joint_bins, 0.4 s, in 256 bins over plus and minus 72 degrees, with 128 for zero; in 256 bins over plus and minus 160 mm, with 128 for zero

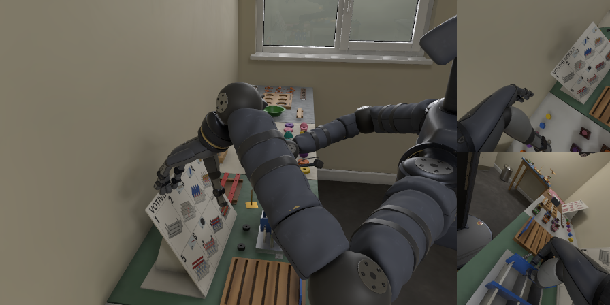R joints 67 38 -88 94 109 -58 -71, 450 -59 97, 2 9 -100, -39 92 7, 0, tips 16 37 124, 16 54 126, 6 44 69, -10 41 62, -21 39 56. L joints 92 85 -59 116 86 -88 30, 450 399 426, 0 0 -100, -100 0 0, 96, tips 15 12 123, 21 -106 124, 4 -106 125, -13 -107 122, -28 -104 102. Torso joints 754. Base. Camera 42 937 813, 48 -78 -41, -85 -52 -1

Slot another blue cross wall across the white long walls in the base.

129 128 126 128 129 129 127 0 127 128 128 128 128 128 128 128 128 128 128 128 128 128 128 128 128 128 128 128 128 128 255 128 128 128 128 128 128 128 128 128 128 128 128 128 128 128 128 128 128 128
